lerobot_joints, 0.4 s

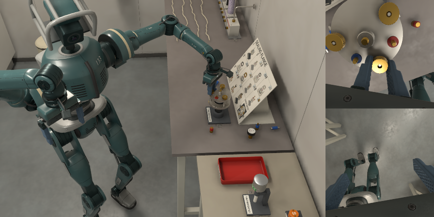R joints -16 139 41 91 -42 101 -148, 388 -278 543, 0 0 -100, 0 -100 0, 110. L joints 46 87 -56 94 -93 80 11, 376 526 179, 0 0 -100, 9 -100 0, 24. Torso joints 436. Base. Camera 1142 -597 1337, -51 51 -69, 73 69 -3
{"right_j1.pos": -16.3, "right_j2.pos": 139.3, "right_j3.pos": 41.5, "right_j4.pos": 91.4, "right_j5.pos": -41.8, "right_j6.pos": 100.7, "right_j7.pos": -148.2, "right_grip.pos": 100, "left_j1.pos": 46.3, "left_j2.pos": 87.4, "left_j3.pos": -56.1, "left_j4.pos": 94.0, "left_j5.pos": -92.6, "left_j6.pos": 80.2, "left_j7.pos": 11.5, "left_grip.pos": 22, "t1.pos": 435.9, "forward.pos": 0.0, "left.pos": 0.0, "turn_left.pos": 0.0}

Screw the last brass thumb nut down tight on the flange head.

{"right_j1.pos": -16.3, "right_j2.pos": 139.4, "right_j3.pos": 41.5, "right_j4.pos": 91.3, "right_j5.pos": -41.7, "right_j6.pos": 100.7, "right_j7.pos": -148.2, "right_grip.pos": 100, "left_j1.pos": 45.3, "left_j2.pos": 87.1, "left_j3.pos": -55.1, "left_j4.pos": 93.9, "left_j5.pos": -93.1, "left_j6.pos": 80.5, "left_j7.pos": -39.4, "left_grip.pos": 0, "t1.pos": 435.8, "forward.pos": 0.2, "left.pos": -0.1, "turn_left.pos": 0.0}
